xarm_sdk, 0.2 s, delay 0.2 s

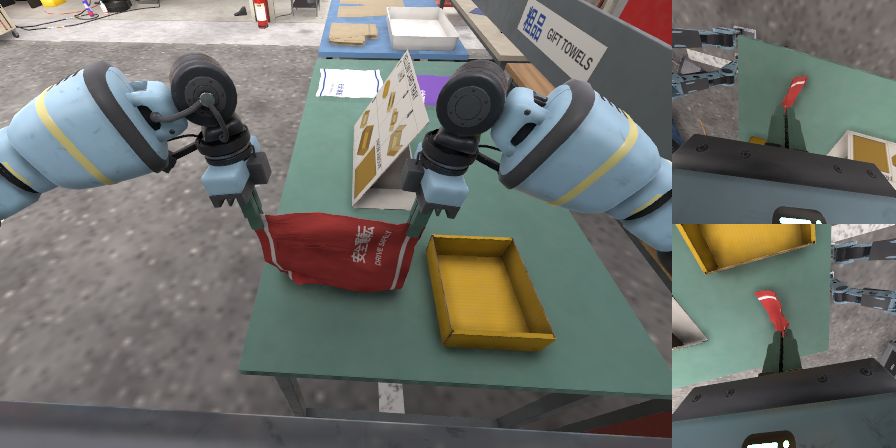R 469 -106 1028, -9 14 -99, -100 0 9, 2. L 472 149 1029, -10 -14 -99, 100 0 -10, 2. Base. Camera 143 4 1395, 66 3 -75, 5 -100 0
right.set_servo_cartesian([468.9, -105.5, 1028.0, 174.7, 8.2, -90.8])
right.set_gripper_position(15)
left.set_servo_cartesian([472.1, 149.3, 1029.1, -174.3, 8.0, 91.0])
left.set_gripper_position(15)
base.move(0.0, 0.0, 0.0)

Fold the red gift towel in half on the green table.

right.set_servo_cartesian([438.0, -105.0, 1001.1, 172.5, 8.0, -91.1])
right.set_gripper_position(0)
left.set_servo_cartesian([441.5, 148.8, 1003.3, -172.2, 8.0, 91.4])
left.set_gripper_position(0)
base.move(-0.1, -0.1, 0.0)
